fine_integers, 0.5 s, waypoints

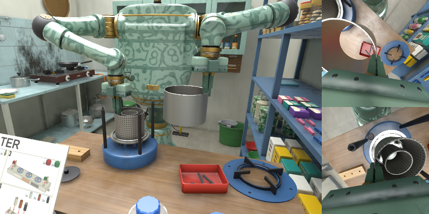R 315 -115 188, 1 0 -100, 25 97 0, 2. L 368 232 301, 0 0 -100, -27 96 -1, 2. Base. Camera 1066 169 463, -94 -13 -30, -14 99 2
31484,-11523,18782,4011,31044,20,243,36776,23178,30139,-4240,31117,-80,179,0,0,0

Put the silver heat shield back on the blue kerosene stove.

31472,-11476,18842,3999,31045,89,1444,36835,23154,30207,-4436,31145,-39,11,1,-13,0
